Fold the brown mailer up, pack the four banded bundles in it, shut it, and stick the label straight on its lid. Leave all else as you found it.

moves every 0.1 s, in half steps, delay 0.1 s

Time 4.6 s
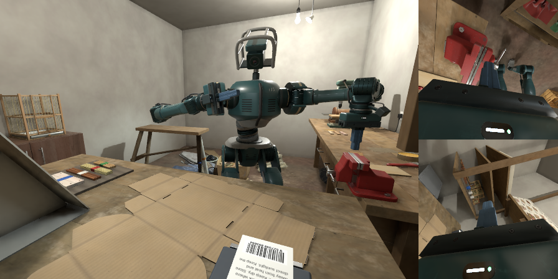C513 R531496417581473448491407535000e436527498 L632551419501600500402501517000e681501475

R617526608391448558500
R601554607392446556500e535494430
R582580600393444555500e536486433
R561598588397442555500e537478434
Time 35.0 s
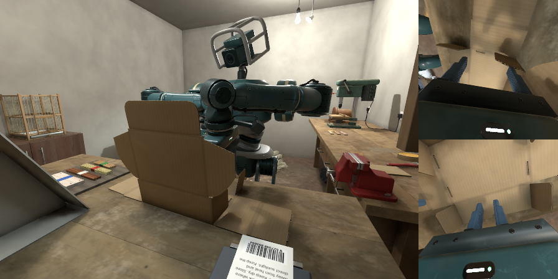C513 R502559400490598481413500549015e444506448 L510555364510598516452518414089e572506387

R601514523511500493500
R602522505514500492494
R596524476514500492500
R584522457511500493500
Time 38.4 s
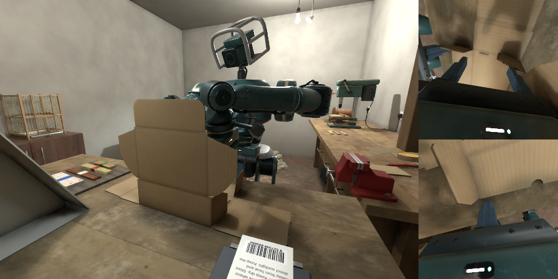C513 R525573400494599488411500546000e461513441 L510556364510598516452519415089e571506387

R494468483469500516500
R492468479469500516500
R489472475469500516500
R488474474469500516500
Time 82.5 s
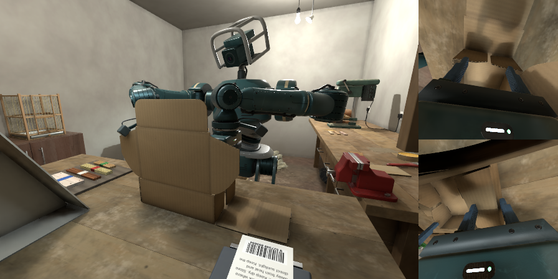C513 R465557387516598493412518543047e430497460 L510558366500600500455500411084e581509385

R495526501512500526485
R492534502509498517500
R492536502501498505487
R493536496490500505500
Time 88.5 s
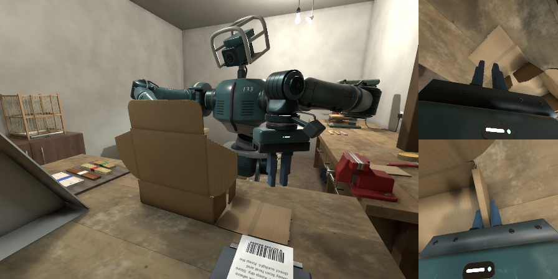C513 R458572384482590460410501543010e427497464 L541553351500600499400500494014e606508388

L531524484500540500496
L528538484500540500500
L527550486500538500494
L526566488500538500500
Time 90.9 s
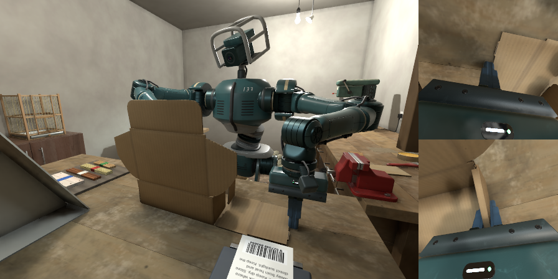C513 R458572384482590460410501543010e427497464 L548574346501600499410501544000e608516389

L488470504
L484464507
L480462509
L473460514
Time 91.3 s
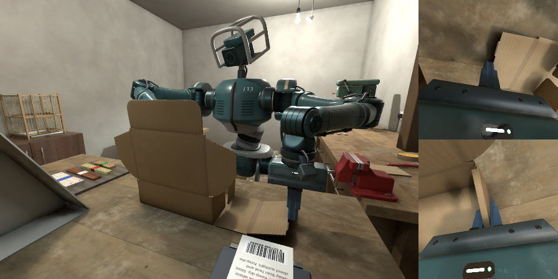C513 R458572384482590460410501543010e427497464 L546568347501600499410502544000e608513388

R505504499500498500500 L467462515502500504514
L471482513504502509511
L480508509507502516523
L483528509510502518500
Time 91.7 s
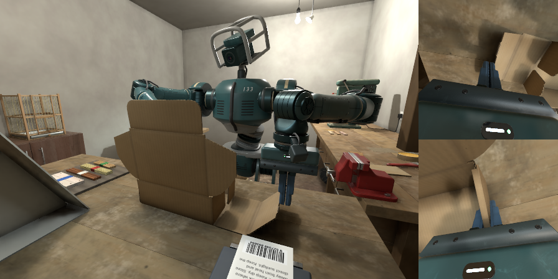C513 R458572384482590460410500543010e427497464 L543561348498600500410498544010e607512388

L483536509510500515519
L491526504507500511500
L495524504505500508514
L495530504
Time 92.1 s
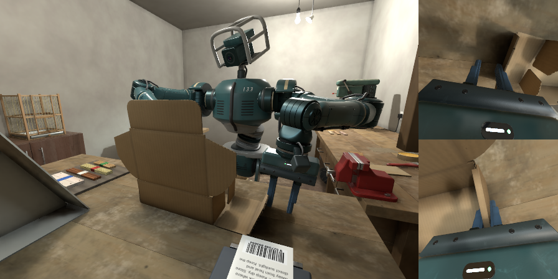C513 R458572384482590460410500543010e427497464 L540566349488599505411487543037e608515389

L495536504502502501500
L498534503
L499532502
hold
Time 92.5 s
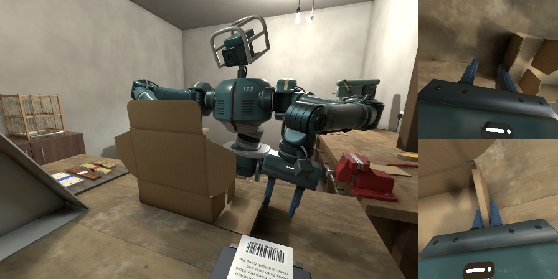C513 R458572384482590460410500543010e427497464 L540567350484598507412483543045e609516389

L498528503499500495500
L498506499
hold
hold
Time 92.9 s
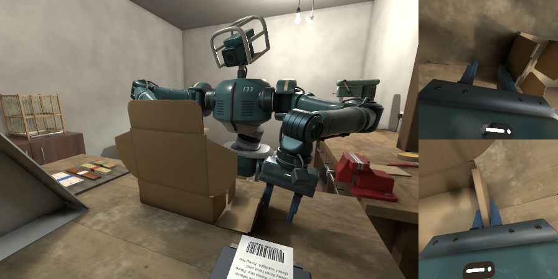C513 R458572384482590460409501542010e427497464 L539571350486599507411484543045e608517389

hold
L486478508502500501500e493484496
L470458515502500504504
L461446519
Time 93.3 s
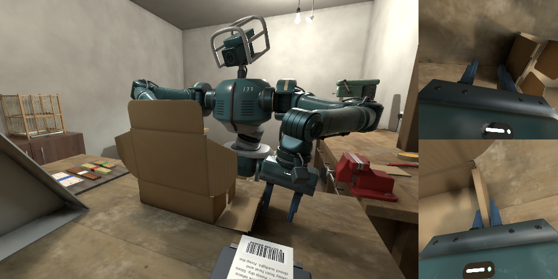C513 R458572384482590460409501542010e427497464 L538568351485599507411484543046e607515388

L460450520501500505512
L454458522504500509500
L453468523507502511517
L451480524508502514500
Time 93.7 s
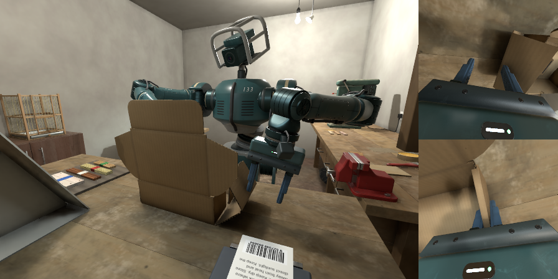C513 R458572384482590460409501542010e427497464 L531559354482598508412480543061e605512388

L449492527508500514507
L446502528506500513500
L440508530505500510492
L440510530
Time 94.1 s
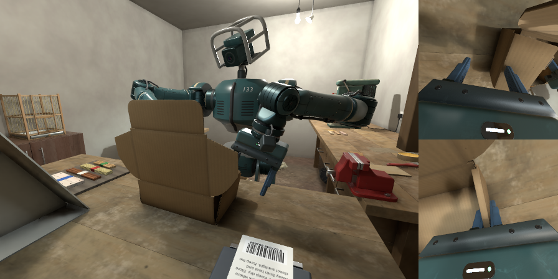C513 R458572384482590460409501542010e427497464 L519556360471595513415469542077e600514387

L443508529499500497481
L450508526496502488500
L460506520491500480491
L478510510488500474500
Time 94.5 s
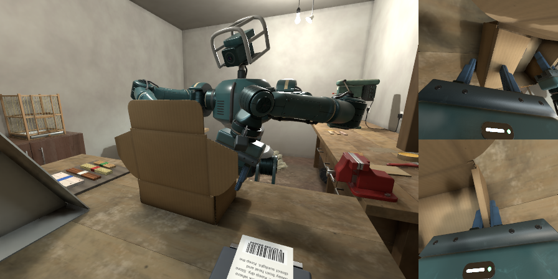C513 R458572384482590460409501542010e427497464 L508557366475596512414472543050e589513386

L495516501485500470492
L506522494484500469500
L508526495486500473485
L510530495491500483500
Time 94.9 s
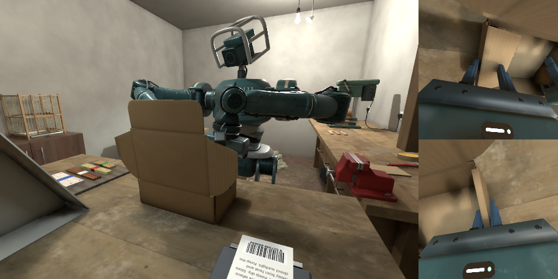C513 R458572384482590460409501542010e427497464 L507560366496600502410495544039e580510386

L509534493496500495486
L505532491490502505500
L499528490481502512492
L499524486473502514500
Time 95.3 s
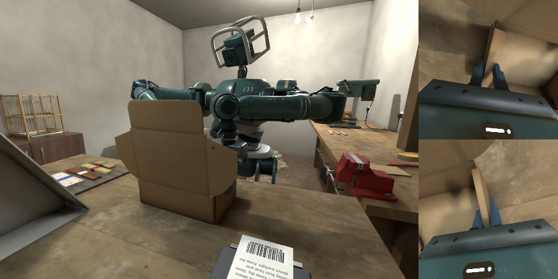C513 R458572384482590460409501542010e427497464 L509564365498600494410501544021e583511385

L498526485471502513491
L498528485471502513500
L498530485473500514493
L499532483473500514487
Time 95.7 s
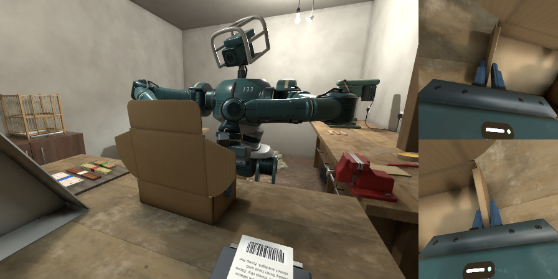C513 R458572384482590460410500543010e427497463 L509565362488596475410501544011e590512386

R504504498500498500500 L497534482473500514500
L498546485481500508500
L500558488
L502572492
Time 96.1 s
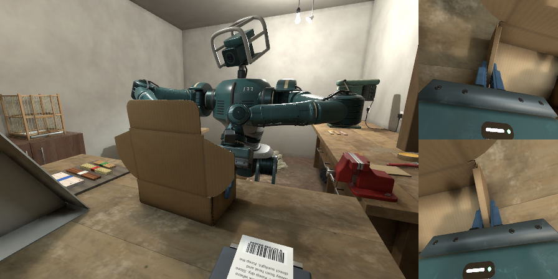C513 R458572384481590461410500543010e427497463 L508566361480590460411500545009e594513386

L504582498
L508588502
L509588508507496497500
L511580509
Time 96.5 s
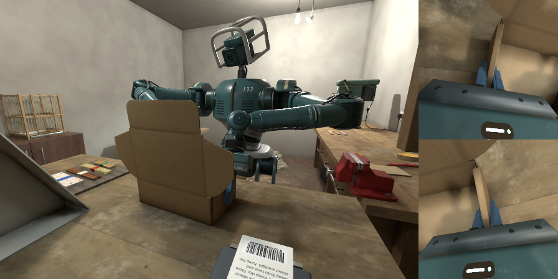C513 R458572384481590461410500543010e427497463 L508570361479588458411500545009e594516386

L509568508508498495497
L510566506
L510564506
L509562505507498497509
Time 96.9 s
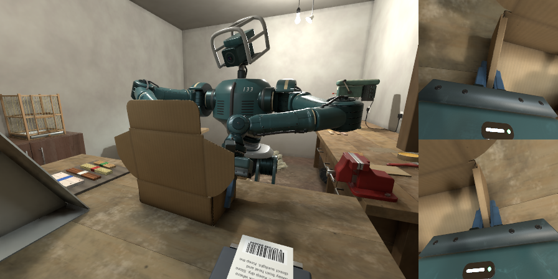C513 R458572384481590460410500543010e427497463 L508572361480589459411500545010e594516386

L507556504504498498514
L505536496497498501508
L503516490495498501509
L501498487
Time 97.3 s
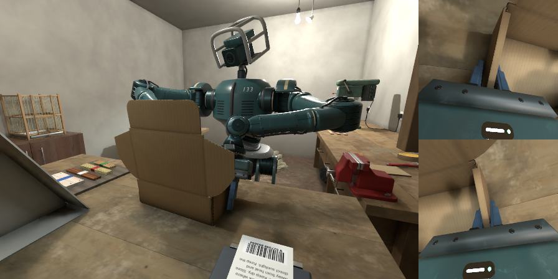C513 R458572384481590460410500543010e427497464 L509574362482591464411500545018e593516386

L499484483
L498484485
hold
hold
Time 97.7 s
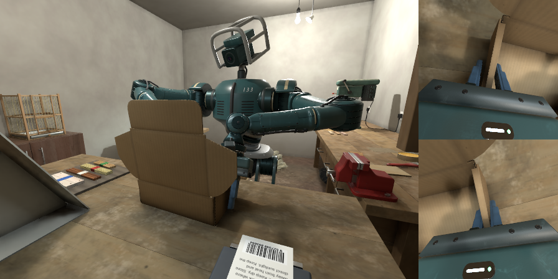C513 R458572384482590460410500543010e427497463 L508571360481590461410500544028e593515386

hold
hold
hold
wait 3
R476504509500498500500 L483502509500500500487
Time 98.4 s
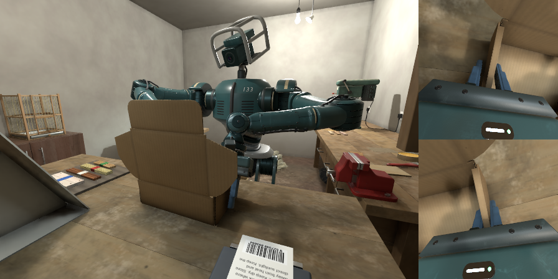C513 R458572384482590460410500543010e427497463 L508571360481590461410500544028e593515386

R451504520500496500500 L465502519500498500481
R433504525500494500500 L448502529500496500500
R431504526 L444500532498494499500
R428504527502496501500 L442502531
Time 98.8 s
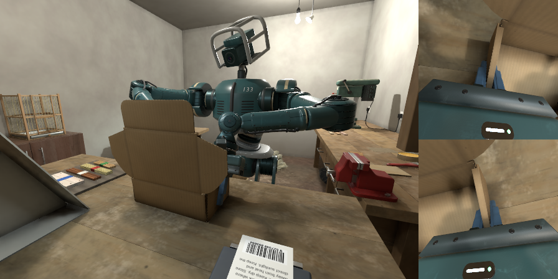C513 R449572387483590459408501540010e421497471 L500571364482590460409500542010e583516386

R431504526502496501500 L441502532500496500500
R432504527502496501500 L442502531500496500500
R439504524 L445502530500496500500
R451506520502498501500e485500528 L456502523
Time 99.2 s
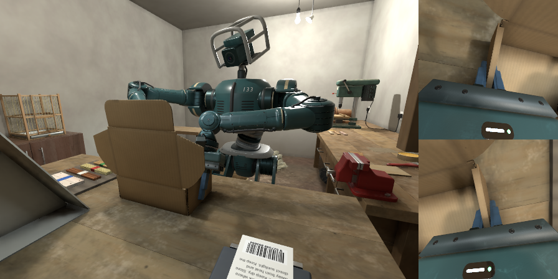C513 R437572392484590459407501537010e415498481 L488571371483590460408500539010e570516388

R464506513500498500509e491498518 L469502516500500500509
R481504508 L483502509
R491504504 L493500503
hold
